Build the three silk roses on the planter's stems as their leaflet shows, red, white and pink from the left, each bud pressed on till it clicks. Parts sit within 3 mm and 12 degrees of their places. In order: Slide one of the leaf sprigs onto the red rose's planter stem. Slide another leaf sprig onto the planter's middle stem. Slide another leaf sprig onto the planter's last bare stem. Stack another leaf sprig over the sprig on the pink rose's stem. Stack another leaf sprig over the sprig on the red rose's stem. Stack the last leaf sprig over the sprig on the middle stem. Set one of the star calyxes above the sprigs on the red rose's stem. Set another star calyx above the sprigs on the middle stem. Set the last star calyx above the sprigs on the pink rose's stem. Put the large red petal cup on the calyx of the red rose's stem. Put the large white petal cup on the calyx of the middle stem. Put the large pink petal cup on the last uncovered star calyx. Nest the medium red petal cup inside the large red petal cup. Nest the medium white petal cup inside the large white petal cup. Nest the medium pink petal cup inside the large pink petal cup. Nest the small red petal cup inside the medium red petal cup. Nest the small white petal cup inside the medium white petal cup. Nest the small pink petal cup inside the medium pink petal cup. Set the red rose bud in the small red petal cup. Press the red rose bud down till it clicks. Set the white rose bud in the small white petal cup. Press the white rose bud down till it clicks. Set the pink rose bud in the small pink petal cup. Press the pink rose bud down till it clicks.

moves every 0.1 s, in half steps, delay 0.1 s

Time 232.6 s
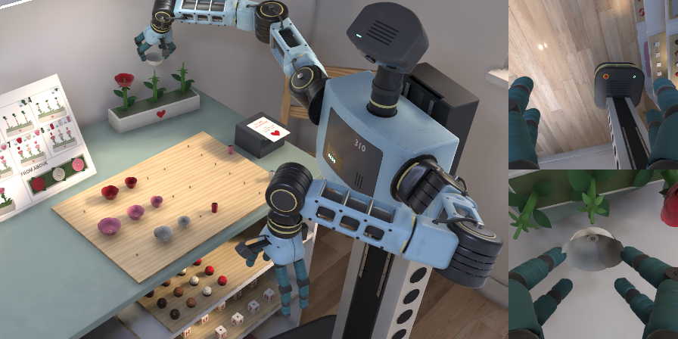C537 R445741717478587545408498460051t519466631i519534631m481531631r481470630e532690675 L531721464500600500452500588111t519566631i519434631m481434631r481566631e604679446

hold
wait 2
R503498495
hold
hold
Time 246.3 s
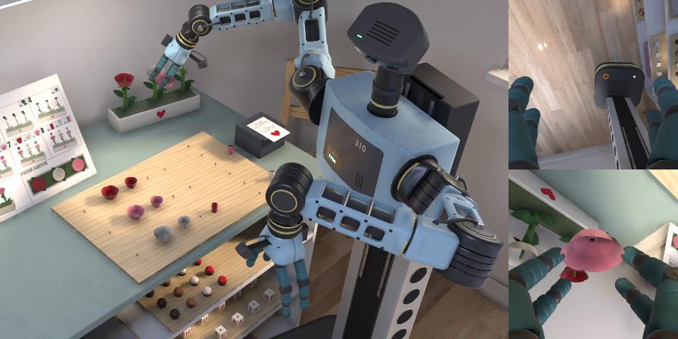C537 R455742686450586507484499401054t518465631i519535631m481531631r481468631e557678676 L531721464500600500452500588111t519566631i519434631m481434631r481566631e604679446

R531482637502506500500e510532511
R531484637
R530488635500506502500
R528494631502506502500
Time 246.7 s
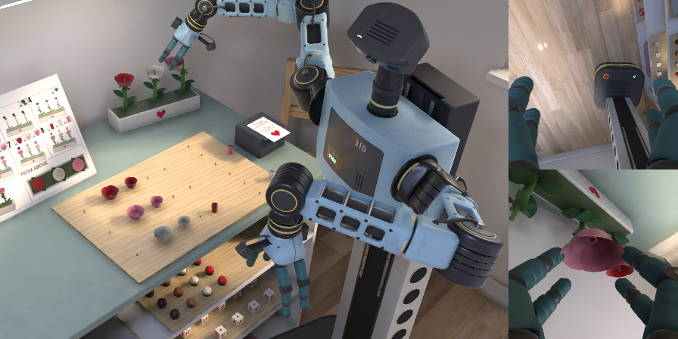C537 R460739709450586508481498402054t518465631i519535631m481531631r481468631e559683678 L531721464500600500452500588111t519566631i519434631m481434631r481566631e604679446

R525502614
R522510590502504500500
R515514556
R508512529
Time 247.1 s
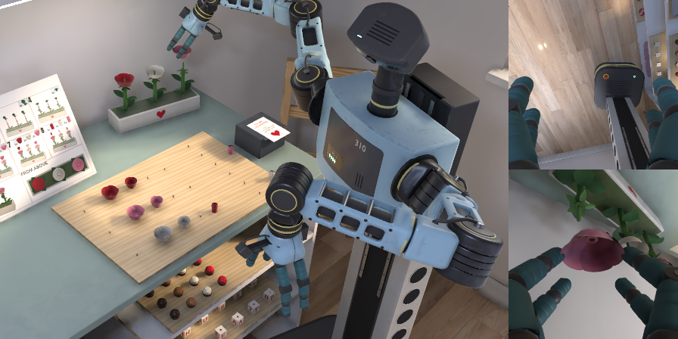C537 R464740728450586509479498402054t518465631i519535631m481531631r481468631e555689679 L531721464500600500452500588111t519566631i519434631m481434631r481566631e604679446

R504508512
hold
hold
hold
hold
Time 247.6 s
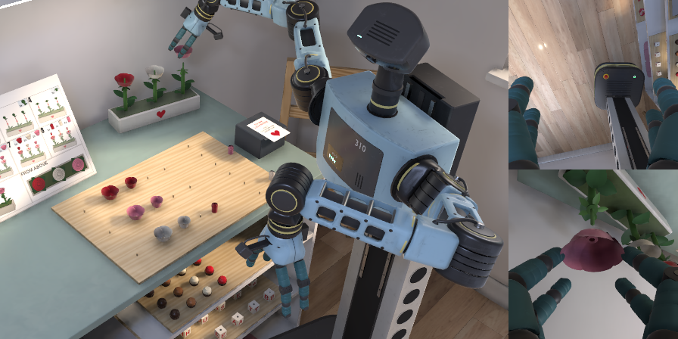C537 R464742730450586510479499402054t518465631i519535631m481531631r481468631e554690679 L531721464500600500452500588111t519566631i519434631m481434631r481566631e604679446

hold
R504498497
R505498495
hold
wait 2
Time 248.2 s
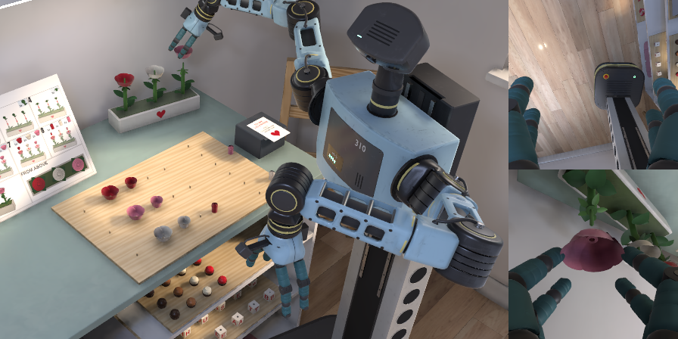C537 R465742729450586510479499402054t518465631i519535631m481531631r481468631e554690679 L531721464500600500452500588111t519566631i519434631m481434631r481566631e604679446

hold
R502500500
R502506500
R504512499
R504518499
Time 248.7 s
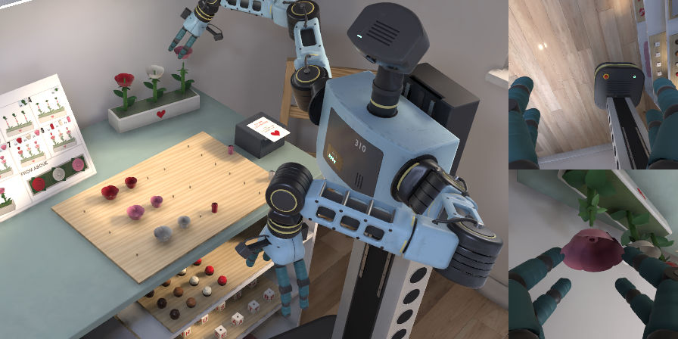C537 R464742730450586510479499402054t518465631i519535631m481531631r481468631e554690679 L531721464500600500452500588111t519566631i519434631m481434631r481566631e604679446

R504520499
R502518500
R502512500
R504508499
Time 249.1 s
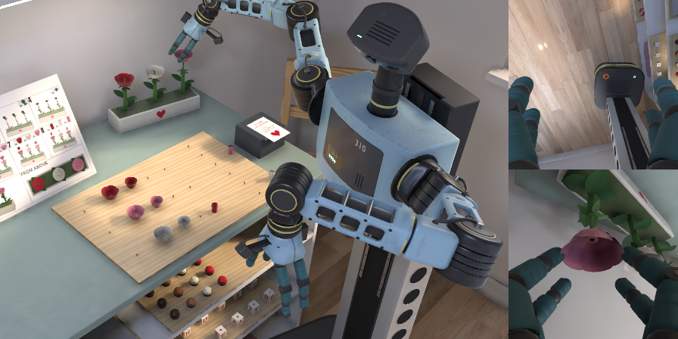C537 R464745730450586510479499402054t518465631i519535631m481531631r481468631e554691680 L531721464500600500452500588111t519566631i519434631m481434631r481566631e604679446

hold
hold
hold
R502504500
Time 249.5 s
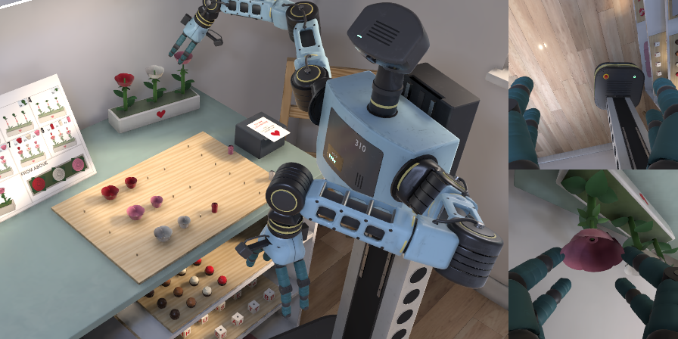C537 R465747730450586510479499402054t518465631i519535631m481531631r481468631e554691680 L531721464500600500452500588111t519566631i519434631m481434631r481566631e604679446

R502510500500502500500
R502518500
R504524497
R504524497
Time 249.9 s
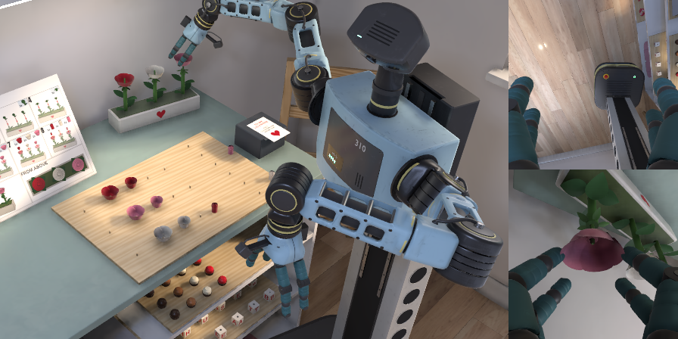C537 R464749730450586510478499403054t518465631i519535631m481531631r481468631e554692680 L531721464500600500452500588111t519566631i519434631m481434631r481566631e604679446

R504518497
R502510500
R502504500
hold
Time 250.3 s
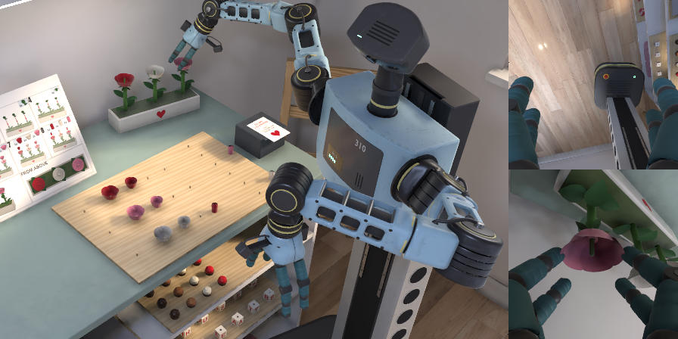C537 R464752730450586510478499403054t518465631i519535631m481531631r481468631e554693680 L531721464500600500452500588111t519566631i519434631m481434631r481566631e604679446

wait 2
Rt500502500i500497500
Rt500501500i500499500
Rt500499500i500501500m500501500r500499500
Rt500497500i500503500m500504500r500496500
Rt500495500i500504500m500505500r500495500
Ri500504500
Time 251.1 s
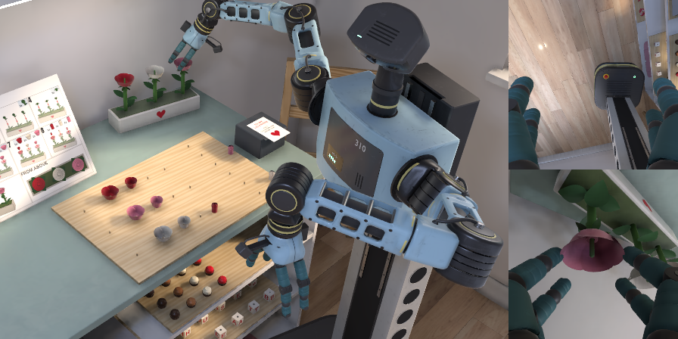C537 R464752730450586510478499403057t518463631i519537631m481533631r481466631e554693680 L531721464500600500452500588111t519566631i519434631m481434631r481566631e604679446

Rt500499500i500502500m500505500r500495500
Rr500497500
hold
hold
R501484496
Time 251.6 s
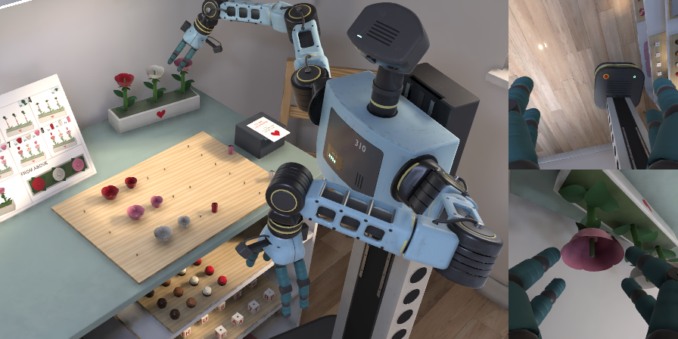C537 R464752730450586510478499403062t518461631i519539631m481539631r481462631e554693680 L531721464500600500452500588111t519566631i519434631m481434631r481566631e604679446

R500470488500498500500e508494499
R492456463500494500500e514486498
R484448436500488500500
R476450407500482500500
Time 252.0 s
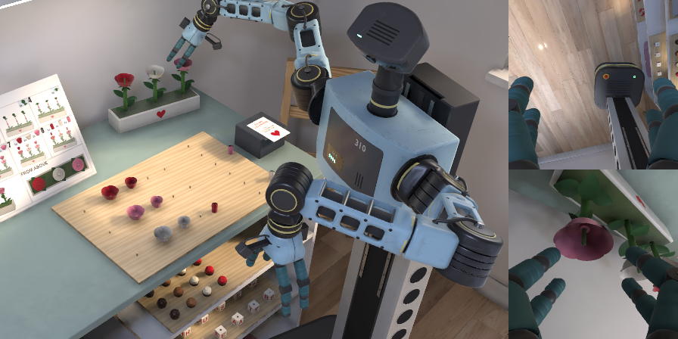C537 R463748726450586510479499402062t518461631i519539631m481539631r481461631e555692680 L531721464500600500452500588111t519566631i519434631m481434631r481566631e604679446

R468458383500476500500
R466468370500472500500
R465476364500472500500
R465480362498472500500e493490497
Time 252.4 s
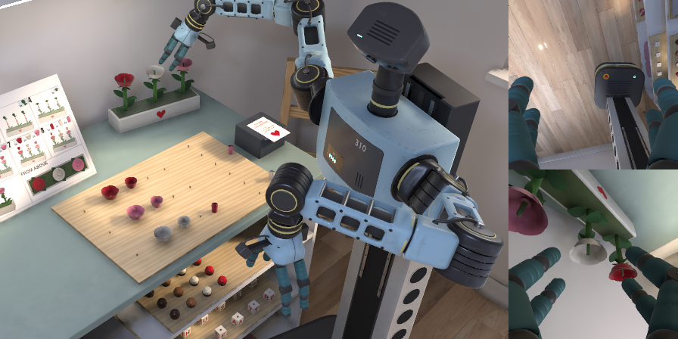C537 R457741705450586503494500400062t518461631i519539631m481539631r481461631e557686679 L531721464500600500452500588111t519566631i519434631m481434631r481566631e604678446

R465482360498472500500e486496498
R463486360498472500500
R463490358498472500500
R463496360498472500500
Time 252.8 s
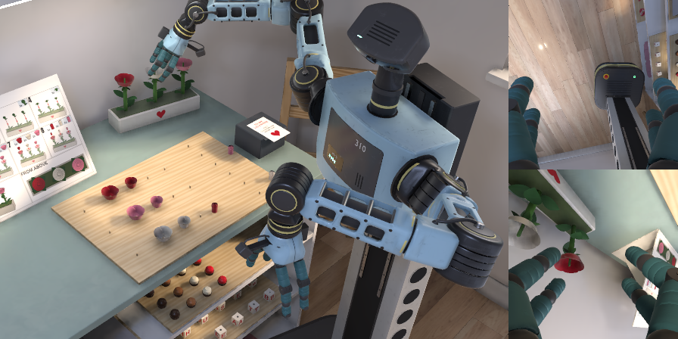C537 R451739684450586496508500400062t518461631i519539631m481539631r481461631e555685678 L531721464500600500452500588111t519566631i519434631m481434631r481566631e604679446

R465500360498472500500
R465504362500470500500
R467508359500470500500
R465514362498472502500e434528494
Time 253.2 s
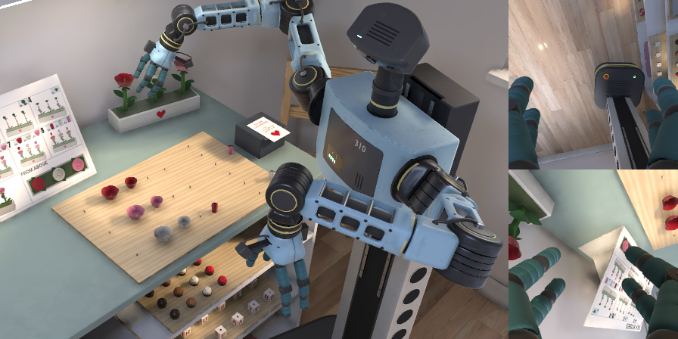C537 R444739661452587488524500403062t518461631i519539631m481539631r481461631e548685678 L531721464500600500452500588111t519566631i519434631m481434631r481566631e604679446

R465520364498472502500
R466528366498472502500
R468538367500472500500
R469548371500474500500
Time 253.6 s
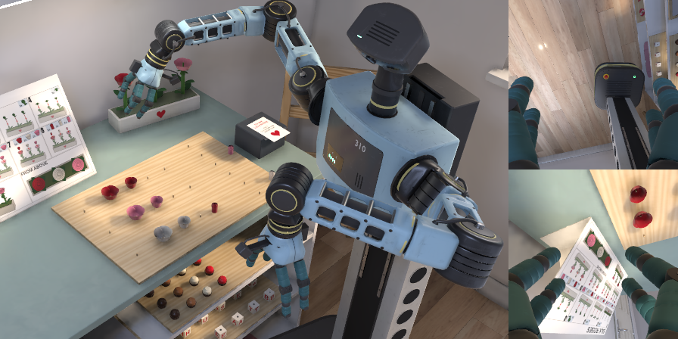C537 R438743638454587480539500408062t518461631i519539631m481539631r481461631e536690676 L531721464500600500452500588111t519566631i519434631m481434631r481566631e604679446

R469558375500474500500
R473570385498474502500
R476584392498472502500
R480598408498472502500
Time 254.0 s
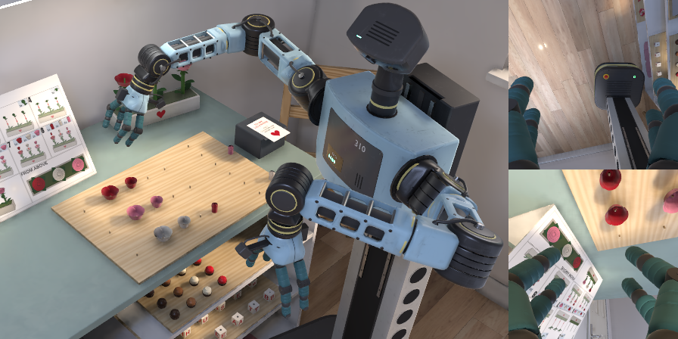C537 R432753618458587474553500415062t518461631i519539631m481539631r481461631e523699672 L531721464500600500452500588111t519566631i519434631m481434631r481566631e604679446

R485610423500474502500
R490610445500478502500
R494602462500482502500
R497576480500488502500
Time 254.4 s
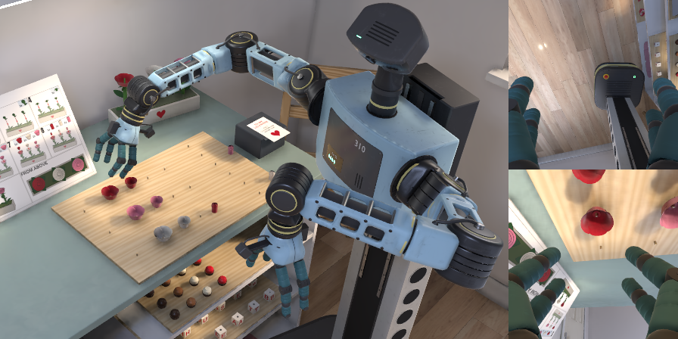C537 R429771605462587467565500424062t518461631i519539631m481539631r481461631e513709665 L531721464500600500452500588111t519566631i519434631m481434631r481566631e604679446

R501550492
R502526498
R502510500500498500500
R502502502
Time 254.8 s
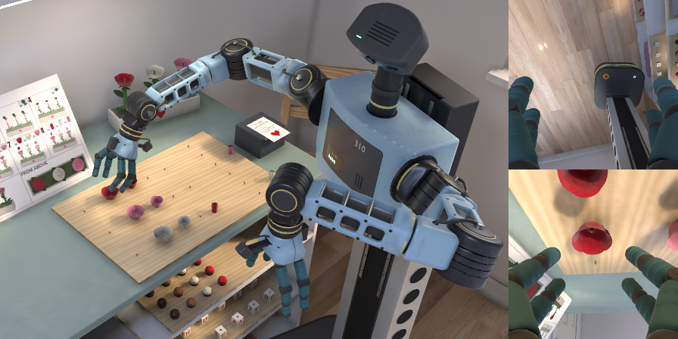C537 R428780603463586466568500426062t518461631i519539631m481539631r481461631e511714663 L531721464500600500452500588111t519566631i519434631m481434631r481566631e604679446

R502500502500500500500
hold
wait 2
R497504496t500501500i500498500m500497500r500502500
R493510491t500502500i500497500
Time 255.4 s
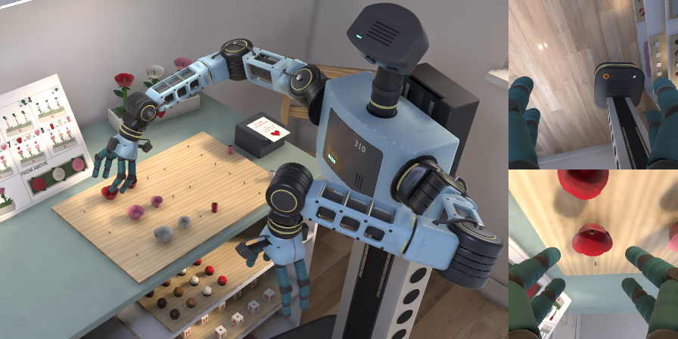C537 R428780603463586466568500427062t518461631i519539631m481539631r481461631e511714663 L531721464500600500452500588111t519566631i519434631m481434631r481566631e604679446

R488520488t500501500i500498500m500498500
R488526488t500502500i500498500m500498500r500503500
R493524491i500497500m500497500
R497518494
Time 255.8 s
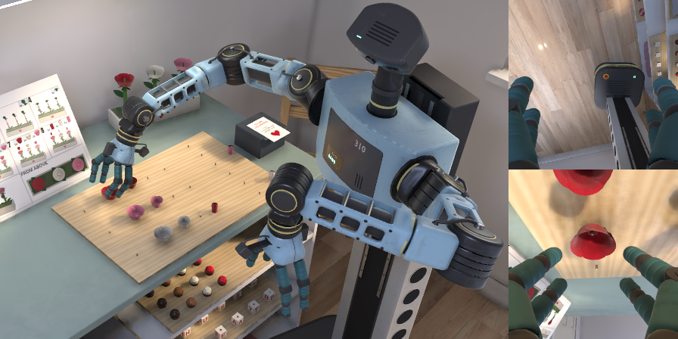C537 R426784602463586466568500427058t518463631i519537631m481536631r481464631e509716661 L531721464500600500452500588111t519566631i519434631m481434631r481566631e604679446

R502510498t500502500m500497500r500503500
Ri500498500
Ri500500499m500501500r500500499
Ri500501500r500499500
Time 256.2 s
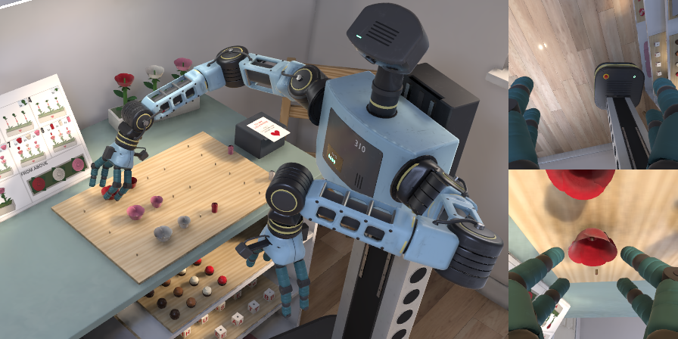C537 R426786601463586466568500427054t518465631i519535631m481535631r481465631e509718660 L531721464500600500452500588111t519566631i519434631m481434631r481566631e604679446

Ri500501500
Rr500499500
Rt500512500i500489500m500489500r500511500
Rt500502500i500497500m500497500r500503500
Rt500504500i500496500m500496500r500504500
Rt500502500m500495500r500506500
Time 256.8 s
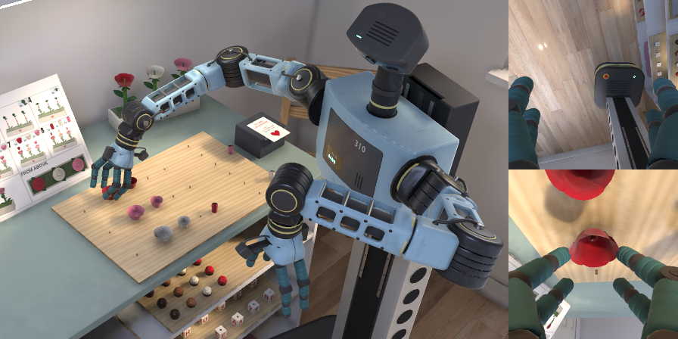C537 R426786601463586466568500427044t518470632i519530631m481530631r481470631e509718660 L531721464500600500452500588111t519566631i519434631m481434631r481566631e604679446

Rt500501500r500506500
Rm500495500
Rt500503499i500496499m500499499r500501499
Rt500504499i500495499m500499499r500501499
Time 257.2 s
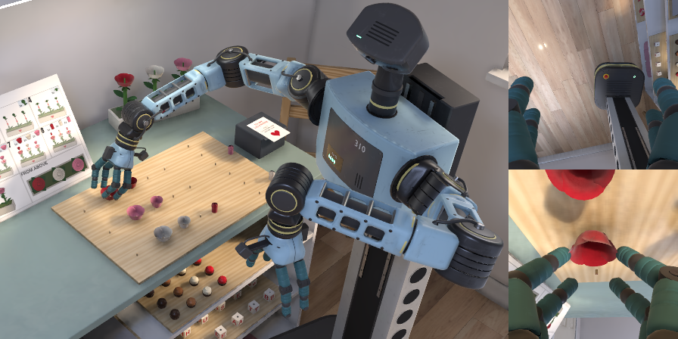C537 R426786601463586466568500427042t518471631i519529631m481525631r481476631e509718660 L531721464500600500452500588111t519566631i519434631m481434631r481566631e604679446

hold
hold
R502490500
R502480500
R503460504500504500500
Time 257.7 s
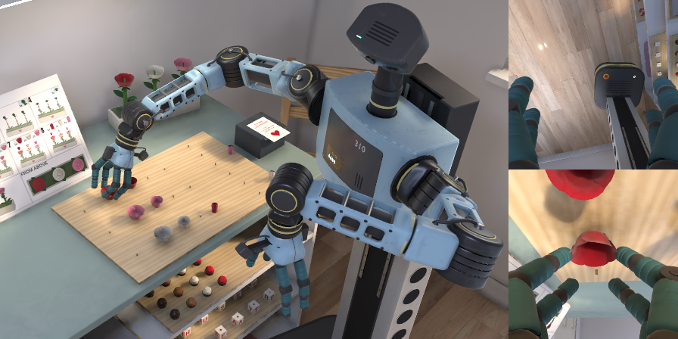C537 R426785601463586466568500427040t518472631i519529631m481524630r481476631e509717660 L531721464500600500452500588111t519566631i519434631m481434631r481566631e604679446

R502444512500508500500
R501430532498520500500
R499424551498530500500
R499424573498540502500
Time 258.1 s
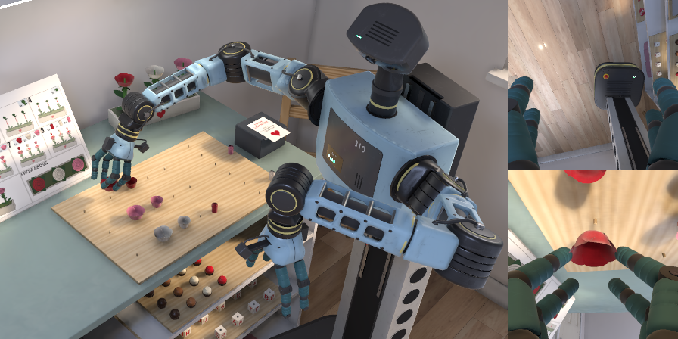C537 R425776604461586468563500422040t518472631i519529631m481524630r481476631e511713663 L531721464500600500452500588111t519566631i519434631m481434631r481566631e604679446

R497428587498544502500
R496432598498548502500
R497436602498550502500
R498438606498550502500
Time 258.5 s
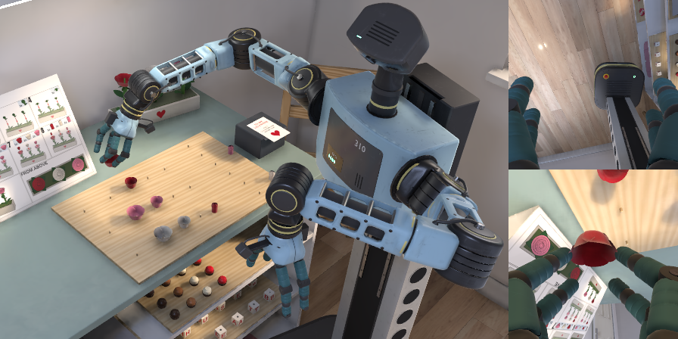C537 R425764619453585478541499409040t518472631i519529631m481524630r481476631e518704669 L531721464500600500452500588111t519566631i519434631m481434631r481566631e604679446

R498442607498550502500
R498444609498550502500
R498446609500550502500
R498448611500550502500e524482513
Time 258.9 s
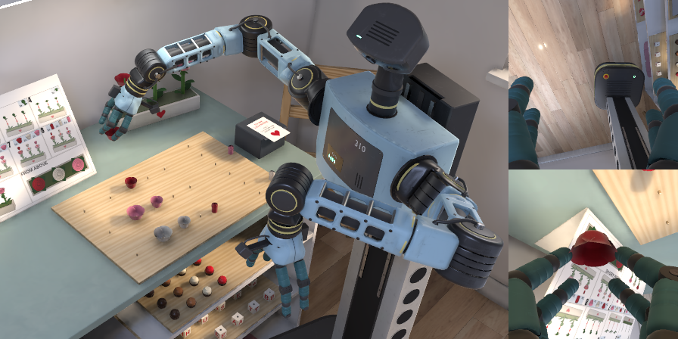C537 R424755637447585492513499401040t518472631i519529631m481524630r481476631e524697672 L531721464500600500452500588111t519566631i519434631m481434631r481566631e604679446

R498450611500550502500
R499454613500550502500
R499458613500550502500
R499460613501550504500
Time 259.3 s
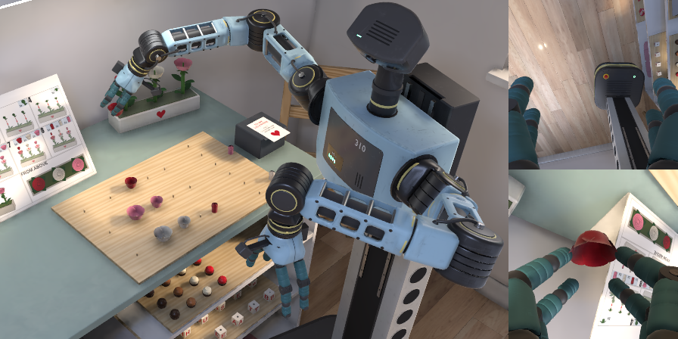C537 R423747656446584507484498401040t518472631i519529631m481524630r481476631e527695674 L531721464500600500452500588111t519566631i519434631m481434631r481566631e604678446

R499462615503552504500
R501466615503552504500
R501470615503550504500
R501476615503550504500
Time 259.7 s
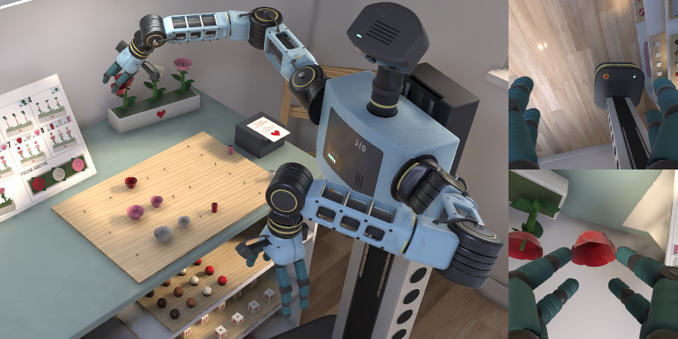C537 R423742674449583521460498409040t518472631i519529631m481524630r481476630e527695674 L531721464500600500452500588111t519566631i519434631m481434631r481566631e604678446

R501482613502548502500
R501494601502544502500
R502506581502536502500
R502512552502524502500
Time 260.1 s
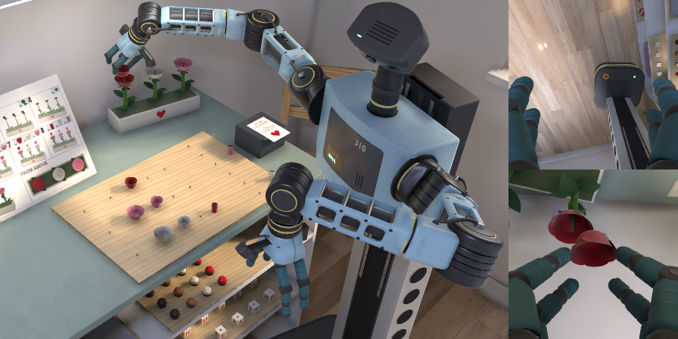C537 R423739693456583534436498423040t518472631i519529631m481524630r481476630e525696673 L531721464500600500452500588111t519566631i519434631m481434631r481566631e604678445

R502514528
hold
hold
hold
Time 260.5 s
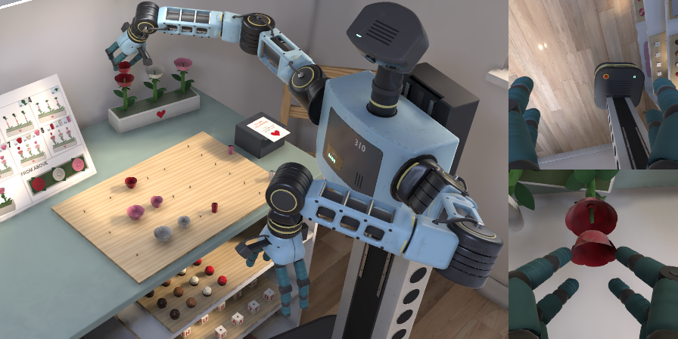C537 R423741700459582539429498430040t518472631i519529631m481524630r481476630e522698672 L531721464500600500452500588111t519566631i519434631m481434631r481566631e604678445

hold
R504502497
R504506497
R504514499
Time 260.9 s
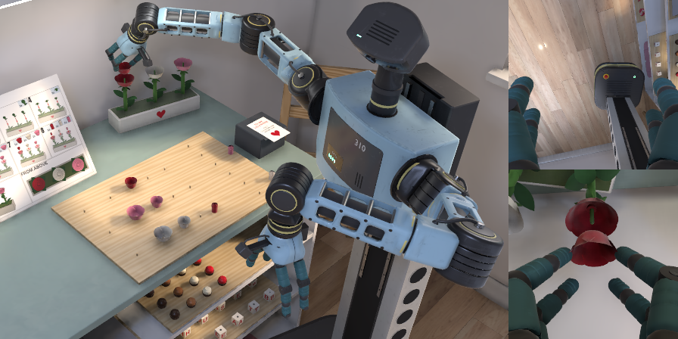C537 R423741700459582540428498430040t518472631i519529631m481524630r481476630e522698672 L531721464500600500452500588111t519566631i519434631m481434631r481566631e604678446

R504518499500500502500
R504520499
R502516500
R502512500
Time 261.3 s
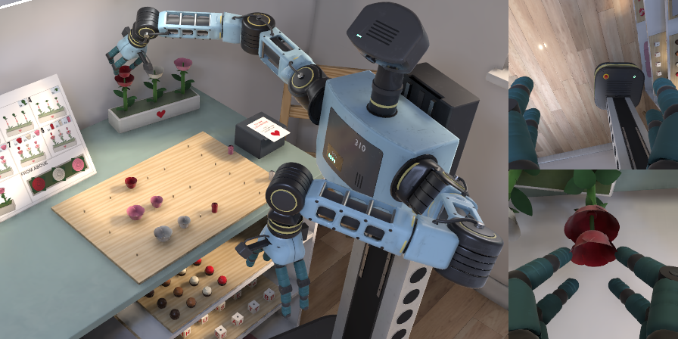C537 R423745700458582540429498430040t518472631i519529631m481524630r481476630e523698672 L531721464500600500452500588111t519566631i519434631m481434631r481566631e604678445

R502508500
hold
hold
hold
